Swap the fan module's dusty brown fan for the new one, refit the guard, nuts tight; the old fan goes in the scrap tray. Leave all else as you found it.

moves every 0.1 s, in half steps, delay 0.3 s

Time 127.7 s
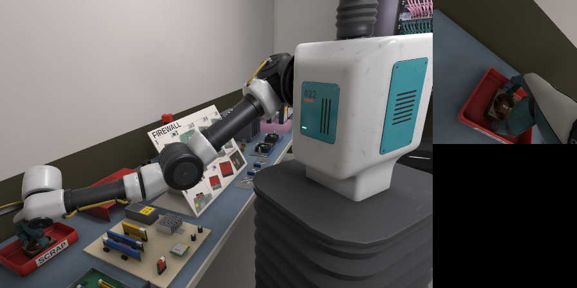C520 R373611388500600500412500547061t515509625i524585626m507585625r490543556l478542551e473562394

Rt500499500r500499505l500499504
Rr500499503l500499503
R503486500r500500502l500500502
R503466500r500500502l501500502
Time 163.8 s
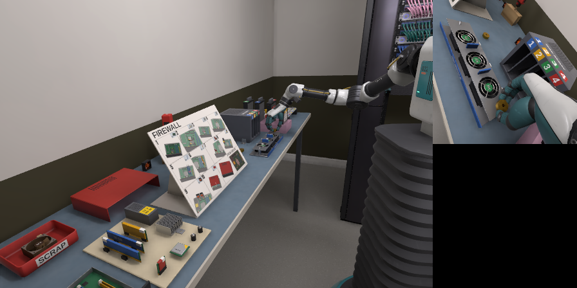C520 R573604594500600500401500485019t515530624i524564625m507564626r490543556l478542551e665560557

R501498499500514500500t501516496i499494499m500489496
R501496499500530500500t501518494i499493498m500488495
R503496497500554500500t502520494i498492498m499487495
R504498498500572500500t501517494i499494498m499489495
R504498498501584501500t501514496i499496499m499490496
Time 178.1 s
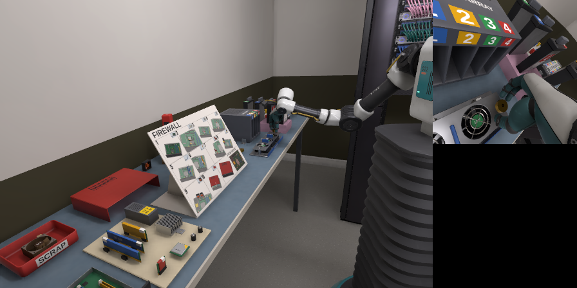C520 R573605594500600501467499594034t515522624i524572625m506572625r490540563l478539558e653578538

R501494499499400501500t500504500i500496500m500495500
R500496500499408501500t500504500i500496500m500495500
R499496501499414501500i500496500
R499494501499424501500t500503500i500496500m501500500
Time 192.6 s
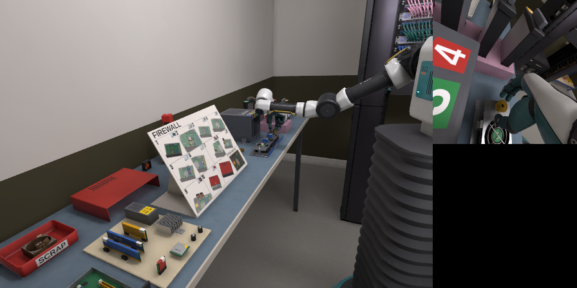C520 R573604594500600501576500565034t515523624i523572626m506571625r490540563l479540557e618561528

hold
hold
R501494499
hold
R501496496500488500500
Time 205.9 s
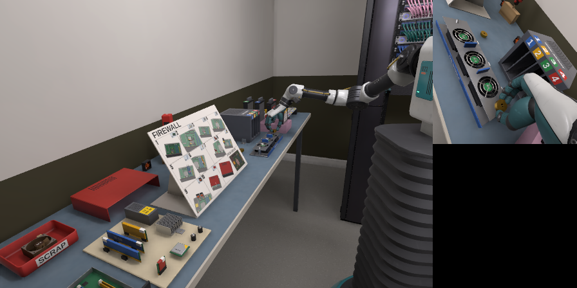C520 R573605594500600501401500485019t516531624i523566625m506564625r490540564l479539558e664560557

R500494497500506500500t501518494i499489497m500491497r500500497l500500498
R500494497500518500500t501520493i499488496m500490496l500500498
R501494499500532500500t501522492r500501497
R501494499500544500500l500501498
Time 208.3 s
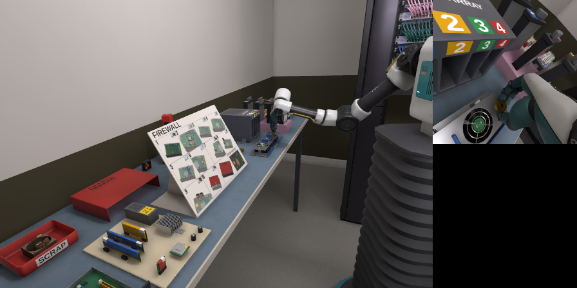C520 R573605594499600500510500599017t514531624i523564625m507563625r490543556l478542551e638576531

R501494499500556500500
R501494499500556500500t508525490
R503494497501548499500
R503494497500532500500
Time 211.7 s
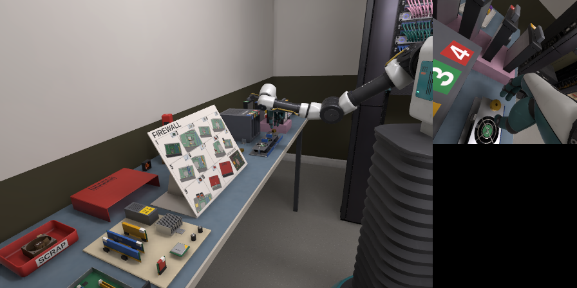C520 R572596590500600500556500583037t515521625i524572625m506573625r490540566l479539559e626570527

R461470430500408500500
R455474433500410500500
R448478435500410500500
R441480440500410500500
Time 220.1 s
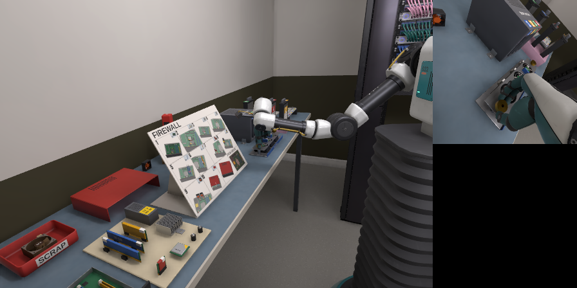C520 R543605536500600500523500597020t515527624i524563625m506562625r490543556l478541551e613572490

R501498499500418500500t500496500r500498506l500498505
R501498499500396500500t500499500m500504500r500499505l501498505
R501496499500386500500m500502500r500499503l500500503
R500496497500382500500r501498503l501500502
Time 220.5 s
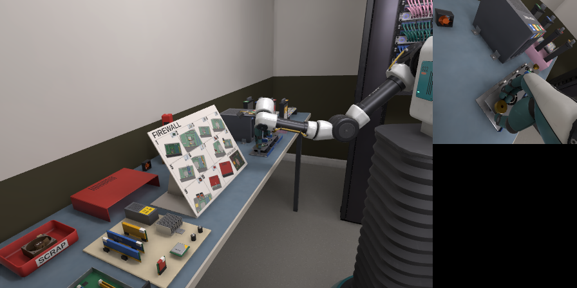C520 R543605536500600500492500600033t515521624i524570626m506569625r490541558l478540553e620578489

R500496497501380501500r500498503
R501496496501382501500r500499503l500500502
R503496497500382500500l500500502
R503496497499384499500
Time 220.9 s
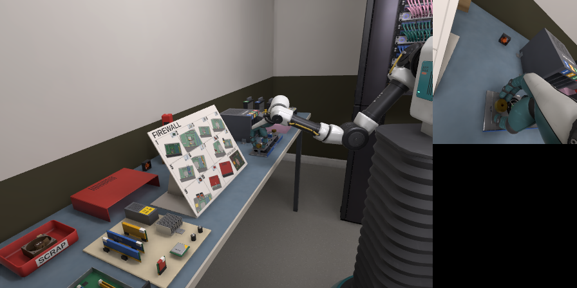C520 R543605536500600500422500563034t515522624i524571626m506571625r490539563l479539557e632586497

R501496499497384500500t500502500i500496500m500498500r500501502l501500501
R503496497497384500500t500505500i500494500m500495500
R501496499497382500500t500505500i500494500
R501494499497386500500t500505500i500495500m500495500
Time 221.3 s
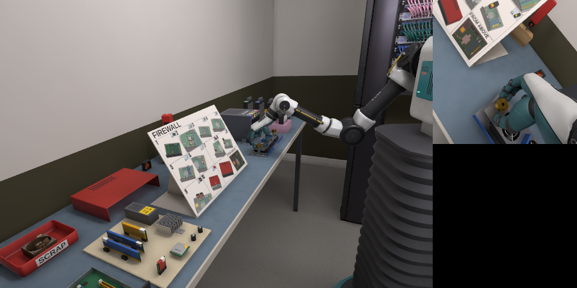C520 R543605536500600501401501486033t515522624i524570626m506571625r490539565l479539559e636584515

R501494499497394500500t500504500i500499499m500496500
R503494497500416500500t499500500i499497499m500499500
R504494498500442500500t500505499i499494499m500498499r500500499
R505494497500480500500t501513496i498490497m500494497r500500497l500500498
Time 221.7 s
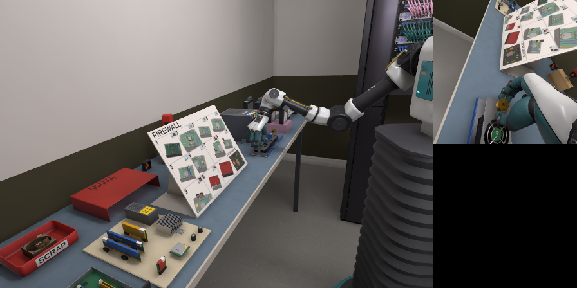C520 R542605536500600500440500420022t515528624i524566626m506565625r490540566l479539559e625571524

R506494500500512500500t502517495i498489497m500492497
R506496500500548500500t501515495i499490497r500500497l501500497
R503494500500578500500t502516495i499490497m499491497r500500497
R504496498500602500500t503518494i498488497m499490496r500500497l501501498
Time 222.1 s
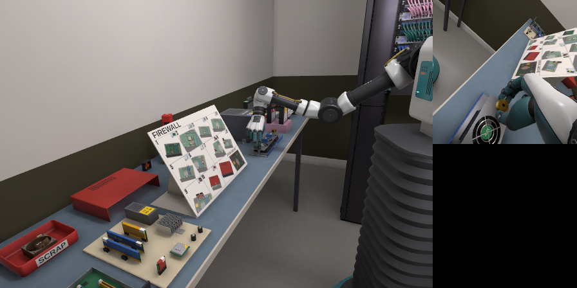C520 R543605536500600500458500409019t515530624i524563625m506565625r490540564l479539558e620566524

R504496498500614500500i498488496m499489495r500500497l500500498
R503494497500620500500t503517494r500500497l500500498
R501494499500620500500t503515495i498488496m500490496l500500498
R501494499501618501500i497489496r500501497l500501498
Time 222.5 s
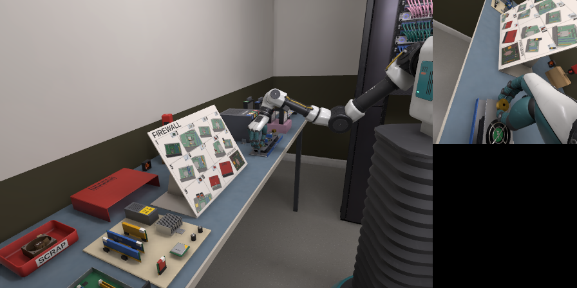C520 R543605536500600500412500452018t514532623i524564626m506565625r490540561l479540555e633579522

R501494499501616501500
R503494497501616501500t502512496i497491497m500494498l500501498
R501494499501618499500t502510497i498492497m500496498r500501499
R501494499501620499500l500501499
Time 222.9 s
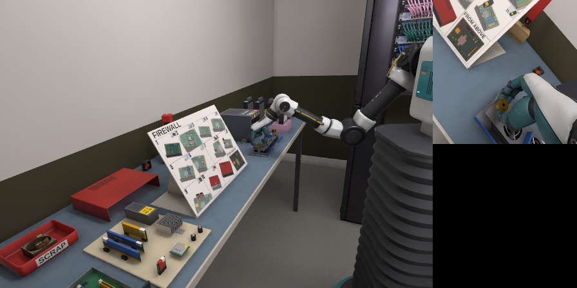C520 R543605536500600499405500532017t515531624i524563625m506564624r490541558l479540552e635587504

R501494499501620499500t502513496i498490497m500494498r499501499
R501494499503616500500t501512497i498491498m501495499r499501499
R501494499503606500500t501513496m501495498r499502499
R503494500503588500500t501507498i499495499m500497499r500501500
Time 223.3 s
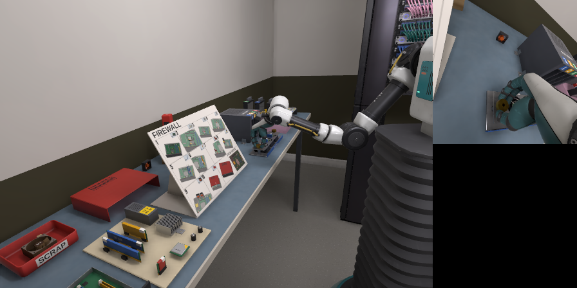C520 R543605536500600499460501592018t516530624i524563625m505564624r490541557l478541551e625582490

R503494500501562499500t501500500i500500499m499500500r501499500
R503494500500528500500t501498500i500503500m499502500
R503494500500496500500t500497500i500505500m500505500r500499500
R503496497500460500500t500495500i500507500m500507500r500499502l500499501
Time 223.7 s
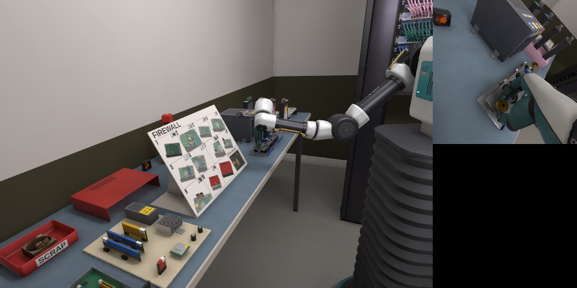C520 R542605536500600500521500598019t515529624i524563625m506564625r490542556l478542551e614572489

R503496497500428500500t500495500m501505500r500499503l501497503
R503498497499404501500r500499507l501498505
R501498499500390500500t500499500l500499503
R503496500501382501500l500500502
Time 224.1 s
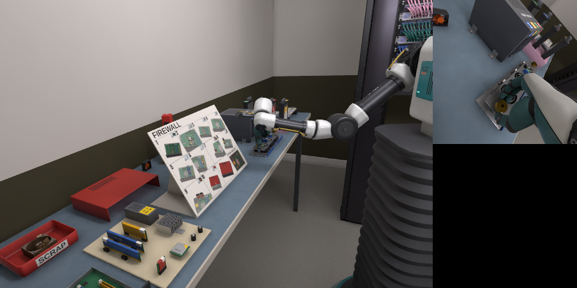C520 R543605536500600500499500600031t515524624i524570625m506570625r491541558l478540552e618576489

R503496500501380501500r500500502l500500502
R503496500501380501500r500500502
R501496499500384500500
R500496497500384500500m500501500r500500502l500500502
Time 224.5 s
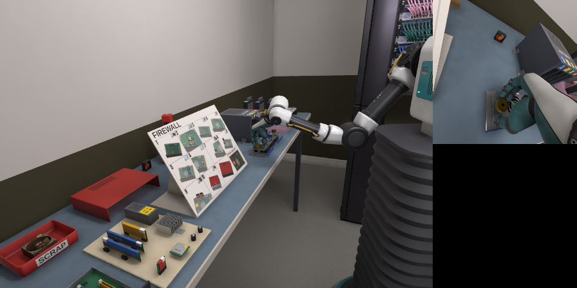C520 R543605536500600500427500569033t515522624i524571625m506571625r490540564l478539556e631586495

R500496497499384499500
R501496499499384499500t500504500i499496500m500496500l500500502
R503496500497384500500
R503494500497386500500t500504500i500496500
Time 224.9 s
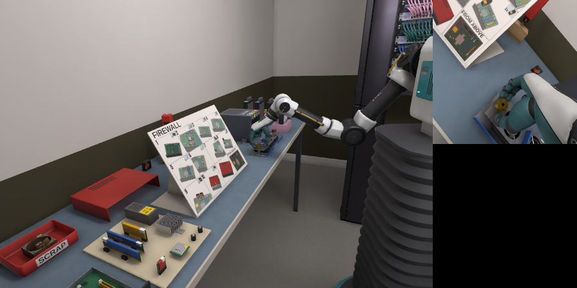C520 R543605536500600501400500494033t515522624i524571625m506571625r491540566l478539558e636585513

R501494499497390500500t500503500i500496500m500496500
R501494499497404500500t500503500i500501500m500501500
R503494497499432501500t500503500i500501500
R504494496500460500500t500499500i500499500m500500501
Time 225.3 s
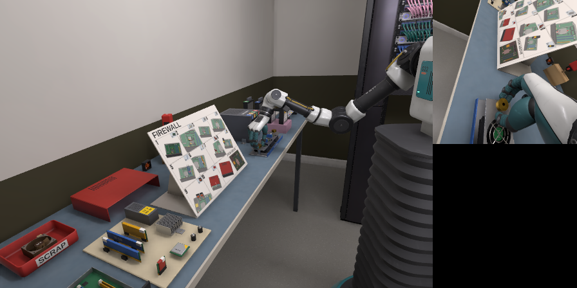C520 R543605536500600501434500424025t515527624i524567625m506567625r491540566l478539560e626573524

Rt500505498i500494499m500496499r500500499l501500499
Rt501513496i499491498m500491498r500500497l501500497
Rt499500500i500499500m500499500r499500500l501500500
Rt501507499i499497499m500496499r500500499l500501500
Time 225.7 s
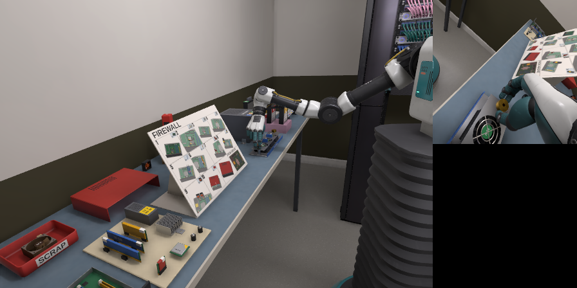C520 R543604536500600500464500407022t515529624i524566625m506566625r491540566l479539559e618564524

Rt502515496i499493498m500492497r500501498l500501498
R503496500500510500500t502521493i498490497m499490496r500500497
R501496499500524500500r500500497
R501496499501552501500i498489497m499489496r500500497l500500498
R501496499501580501500m500489496l500500498
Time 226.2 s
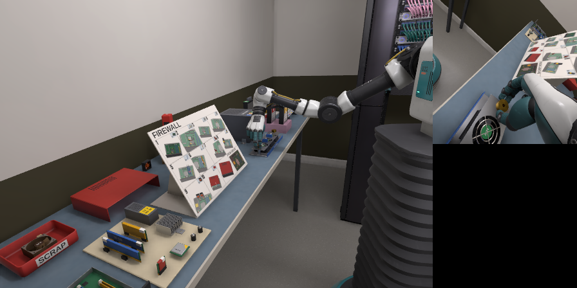C520 R543604536500600500463500407019t515531624i524564625m506565625r490540563l479540557e619565524

R501496499500602500500r500500497l500501498
R501496499500614500500l500501498
R501496499500618500500r500501497l500501498
R501496499500616500500
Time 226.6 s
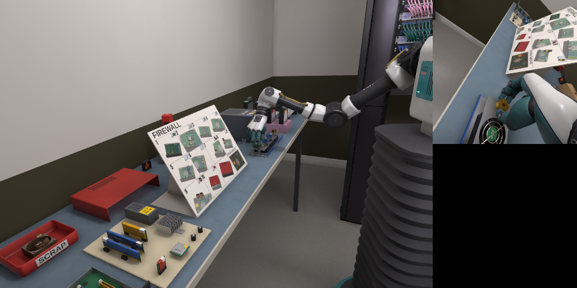C520 R543604536500600500428500430018t516532623i524565625m505565625r490540560l479540554e630576523

R501496499500614500500l500501498
R501496499503616500500r499501499
R501496499503618500500
R500496500501618499500
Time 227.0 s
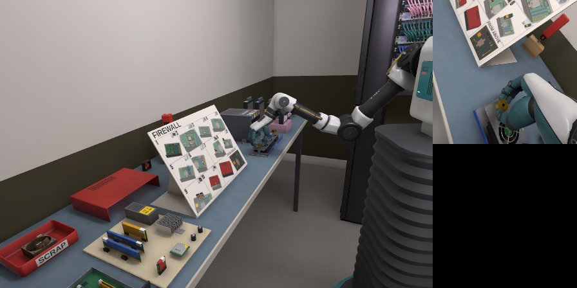C520 R543604536500600499400500503018t516532623i524564625m506564625r490541557l478541552e636586509

R501496501501618499500t500519493r500502499
R501496501501620499500
R503496500503616500500
R503496500503608500500t500519494i499490497m500492497
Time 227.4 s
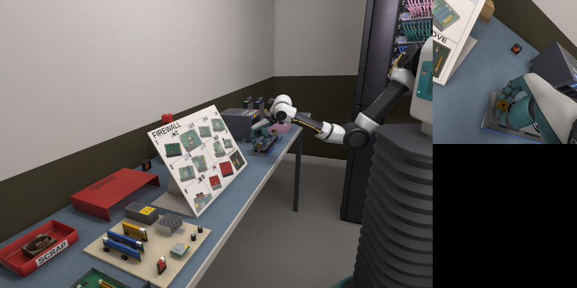C520 R543605535500600499435501576018t516531624i524564625m506564625r490542556l478542551e628584492

R503494500501586499500t500509498i499495499m500496499
R504494501500560500500t501500500i500501500m500501500
R506496500500524500500t501498500i499503500m500502500
R504496498500492500500t501497500i500505500m500504500
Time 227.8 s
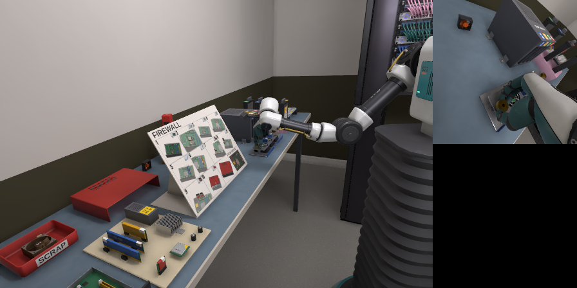C520 R542605535500600500507500600018t515531624i524563625m506564625r490543556l478542551e615573489

R503496497500456500500t500495500i500507500m500506500r500499502l500499502
R501496499500424500500t499495500i500505500r500498506l500499503
R501498499500402500500r500499504l501498506
R501498499500388500500m501502500r500498506l500499503
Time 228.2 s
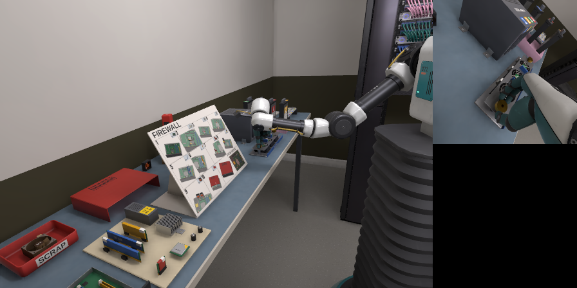C520 R543604536500600500518500598025t516527624i524567625m506567625r490543556l478542551e615574489

R503496500500384500500r500499505l501498503
R503496500501382501500l501499503
R501496499500382503500l501499503
R503496497499384501500r500500501
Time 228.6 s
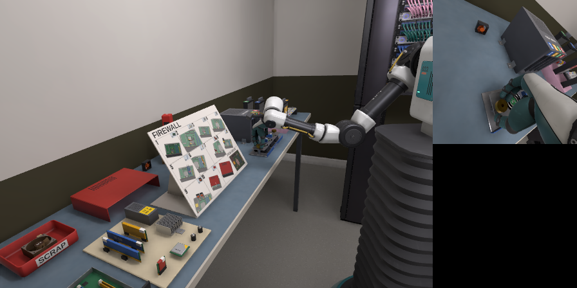C520 R543605536501600500450500587034t515522624i523571625m506571625r490541562l478540556e628584492

R501494499500384500500l500500501
R501496499500384500500l500500501
R501496499499384499500t500504500i500496500m500495500
R501496499499382499500
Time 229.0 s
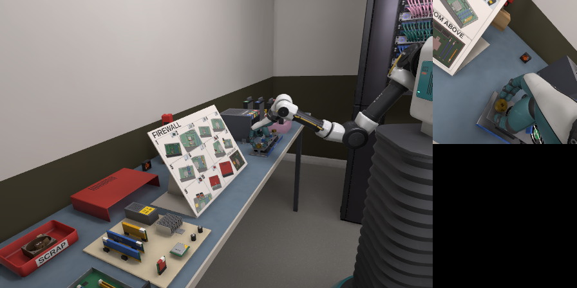C520 R543604536500600501403500522034t515522624i523571625m507572625r490540565l479539559e636586509

R501494499497384500500t500504500i500496500
R501494499497392500500t500504500i500496500m500495500
R501494499497410500500i500495500m499500500
R503494497500436500500t500504500i500501500m500501500
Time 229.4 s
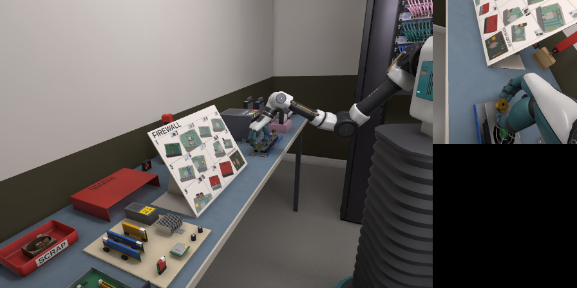C520 R543605536500600501417501444027t515525624i523568625m507567625r490540566l479539560e630576523

R503494497500468500500t500501500i500499500m500499500
R504496498500502500500t500507498i499496499m500495499r500500499l500500498
R504496498500536500500t500511497i499493498m500493498r500500497l501500497
R504498498500568500500t501509497i499495498
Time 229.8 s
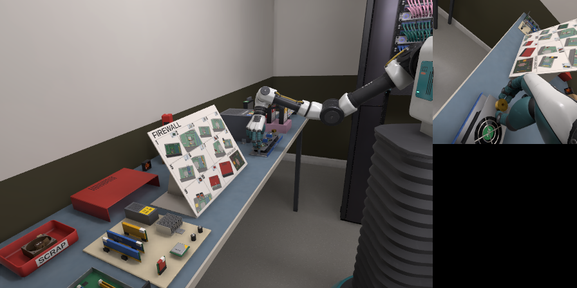C520 R542604536500600500460500408023t516529624i524567626m506567625r490540566l479539560e619565524

R503496497500594500500t502510497i499494498m500494497r500500497l501501497
R503496497500612500500t503512496i499493498m499493497r500500497
R503496497500616500500t502514496i499491498m499492497l500500498
R501496496501616501500t502516495i499490497m499491497r500500497l500500498
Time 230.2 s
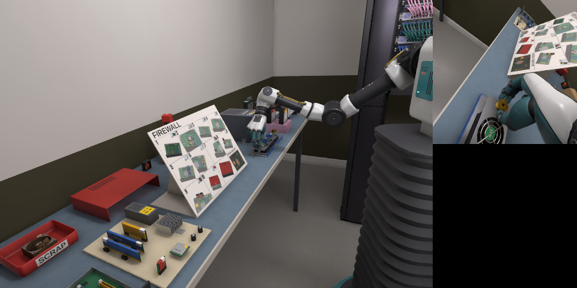C520 R543605536500600500434500425019t515531624i523565625m507565625r490540563l479539557e629575524

R501496496501616501500t502518494i499489497m500490496l500500498
R500496497500616500500t503519494i498488497m500490497r500501497l500501498
R500496497500616500500l500501498
R500496497501618499500r500501498
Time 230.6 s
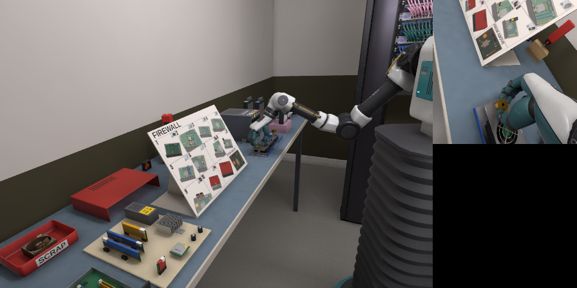C520 R543605536500600500400500496018t515531623i524565625m506564624r490540560l479540554e636586511

R500496497501620499500
R500496497501620499500t502519494i499490497m500492497r499501499l500501499
R500496497501618499500t501518494i499491497m500493497
R500496497501612499500t501517495r499501499
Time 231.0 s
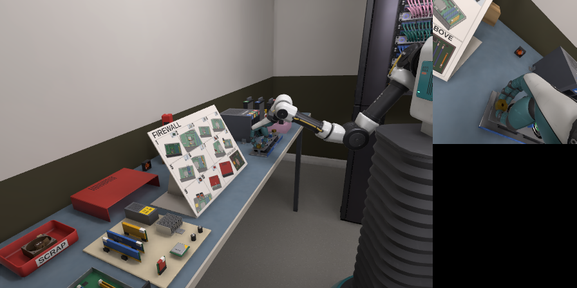C520 R543605536499600499429500570018t516530624i523564625m506562625r490541557l479541552e629585493

R500496500501596499500t501511497i499495498m500496498
R500496500501570499500t501503500i500499500m500499500
R501494499501540499500t501499500i500502500m500501500r501499500
R501494499499504499500t502497500i500505501m500504500
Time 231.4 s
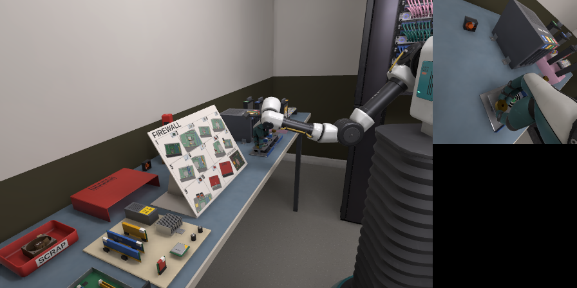C520 R543605536499600500500500600018t515530624i524563625m506563625r490542556l478542551e616575489

R501496499499472499500t502495499i500508500m500507499r500499501l500499501
R503498497500436500500t501495500i500506500m500508500r500499502l500500503
R504498496500410500500t500496500m500505501r500499506l500499503
R505498497500394500500t500499500r500499505l501498506
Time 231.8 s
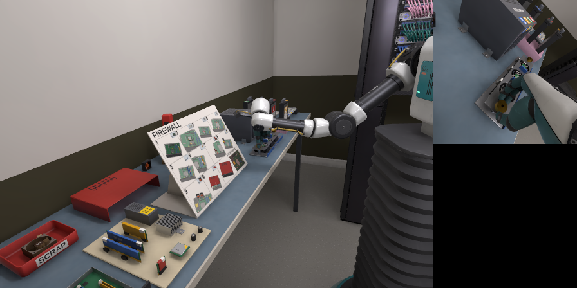C520 R542604536500600500521500598025t515526624i524567625m506565625r490541556l478542551e614572489

R503496500500384500500
R503498500500380500500r500500502l500500503
R501496499501382501500r500500502l500500502
R501496499501382501500r500500502
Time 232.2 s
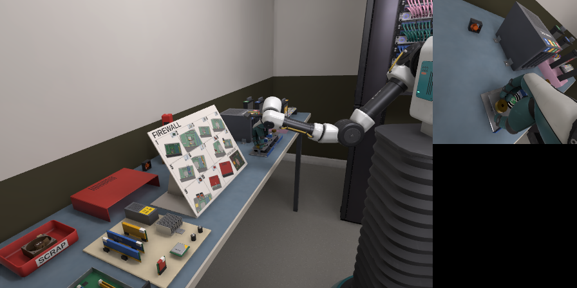C520 R543604536500600500458500591034t515522624i524571625m506572626r490540562l478539556e627584491

R501496499500384500500r500500502
R501496499499386499500r500500502l501500501
R501496499499386499500t500504500i500496500m500494499
R501496499499384499500
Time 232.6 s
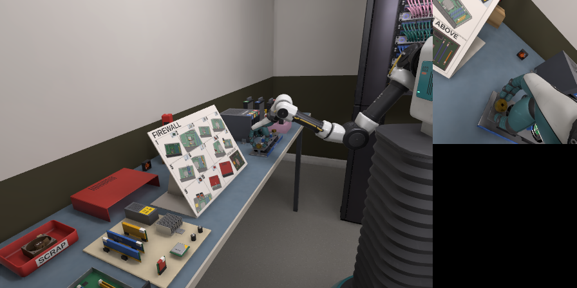C520 R543604536500600501404500530034t515523624i524571625m506572626r490540564l478539559e636586507

R501496499497382500500i500496500m500495500
R500494500497388500500t499503500i500495500m500496500
R501494499497398500500
R503494497499424499500t500503500i500501500m500501500
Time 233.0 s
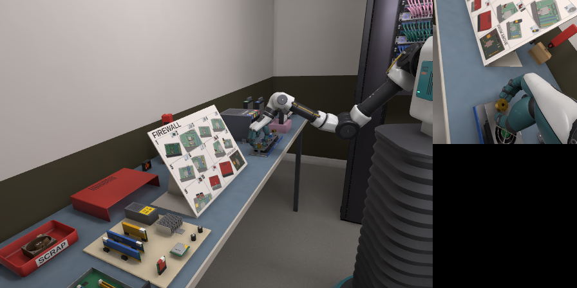C520 R543605536500600502413501451026t516526624i524568625m506567625r490540566l479539560e631577522

R505494497500452500500t500503501i500501500m500501500
R504494498500476500500t500503499i499496499m500497499
R504494498t501510497i499491498m500492497r500501498l500500498
Rt501513496i499490498m499490497r500500497
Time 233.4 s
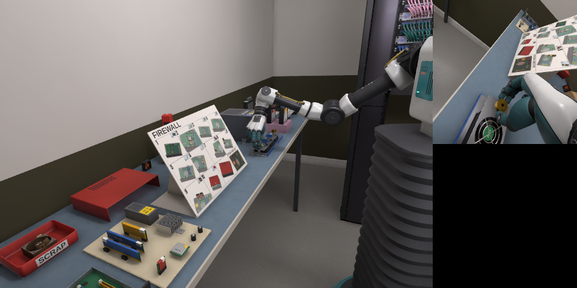C520 R542605536500600500458500409023t515528624i524567626m506566625r490540566l479539560e619565524

Rl501500497
Rt501515496m499490497r500500497
R503496500500508500500t501514496m500491497r500500497l501500497
R503496500500520500500t501512496i499494498m500492497r500500497
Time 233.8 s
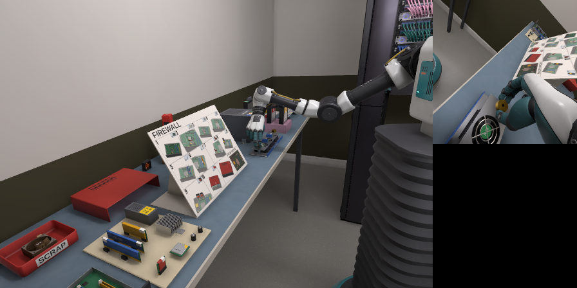C520 R543604536500600500464500407019t515530624i524563625m506564625r490540564l479539558e618564523

R503496500501544501500r500500497l500500498
R503496500501572501500t501513496m500491496r500500497l500500498
R504496498500596500500t501514496i499492498m500490496l500500498
R503496497500612500500t501517494i498491497m500489495r499501498l500501498
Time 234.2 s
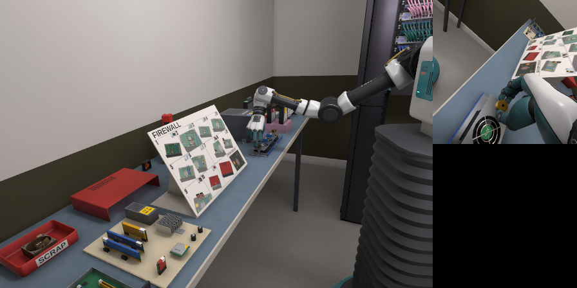C520 R543604536500600500456500410018t515530624i524563625m506564626r491540560l480539555e622568524

R503496497500618500500
R503496497500618500500
R501496499501614501500t501517494r500502499l500501499
R501496499501616501500t501518494i499490497m499488495
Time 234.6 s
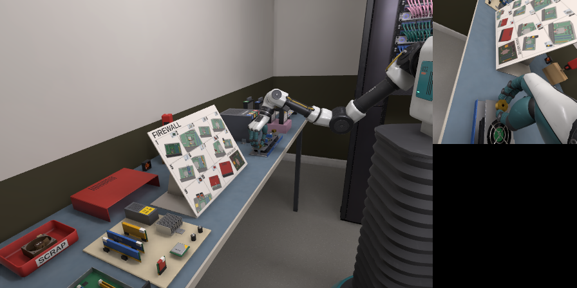C520 R543604536500600500409500458018t515531624i524563625m506564625r490540557l479540552e635582519

R501496499503616500500t500517495i499491498m499489496l500501499
R501496499501618499500t500514496i499493498m499491496r500501499
R501496499501620499500t500512496i499494498m500492497
R503496500501620499500t500511497i499495498
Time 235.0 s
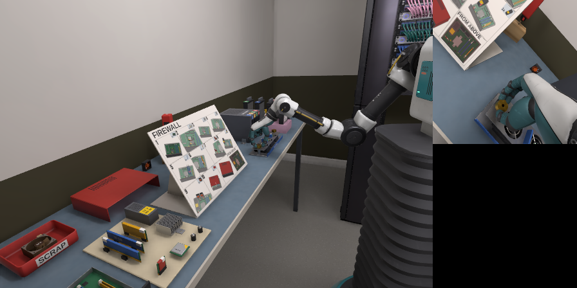C520 R543605536499600499407500538018t516530623i524563625m506564625r490542556l478541551e634587500

R503496500501618499500
R503496500503608500500t501514496i499494499
R503494500503592500500t500509497i499496499m500495498
R503494500500566500500t500502500i500499500m500499500
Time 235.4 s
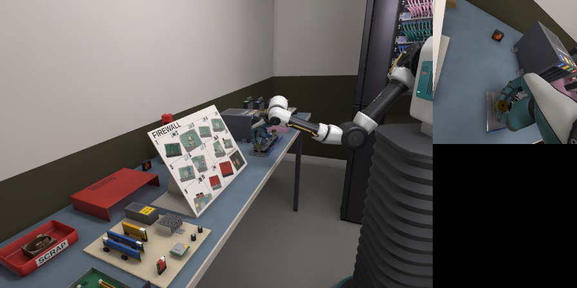C520 R542605536500600499466501594019t515529624i524563625m506564625r490543556l478542551e622580489

R503494500500536500500t500498500i500502500m500502500
R503494497500502500500t500497500i500505500m500504500
R503496497500468500500t501495500i500507500m500507500r500499502l500499501
R503498497500434500500t500495500i500506500r500497503
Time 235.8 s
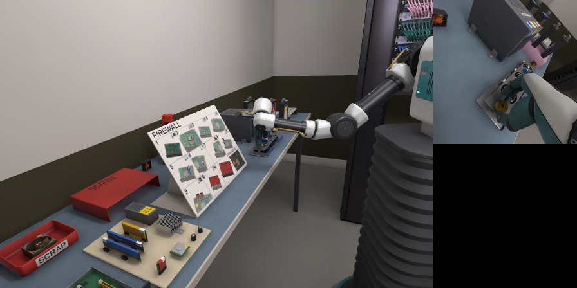C520 R542604536500600500523500597020t515528624i524563625m507564625r490543556l478542551e613571490

R503498497500408500500t500497500i500504500r500498506l501498505
R501498499500390500500r500499504l501499504
R503496500501382501500r500500503l501498504
R503496500501380501500r500500502l500500504
